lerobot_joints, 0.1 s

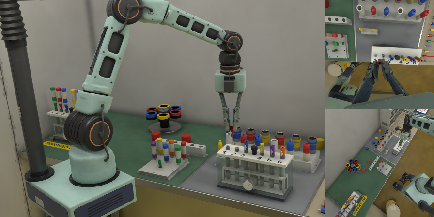R joints -4 23 -27 98 11 62 -61, 493 -142 1089, -1 0 -100, 57 -82 0, 11. Torso joints 409. Base. Camera -589 -1055 1640, 62 72 -32, 74 -67 -7
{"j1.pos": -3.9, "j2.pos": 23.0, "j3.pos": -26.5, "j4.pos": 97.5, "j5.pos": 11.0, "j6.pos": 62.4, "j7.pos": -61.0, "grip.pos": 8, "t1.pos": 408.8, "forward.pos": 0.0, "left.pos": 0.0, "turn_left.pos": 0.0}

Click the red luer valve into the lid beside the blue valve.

{"j1.pos": -2.1, "j2.pos": 25.1, "j3.pos": -26.2, "j4.pos": 96.6, "j5.pos": 11.9, "j6.pos": 61.1, "j7.pos": -62.7, "grip.pos": 0, "t1.pos": 408.7, "forward.pos": 0.1, "left.pos": 0.1, "turn_left.pos": 0.0}
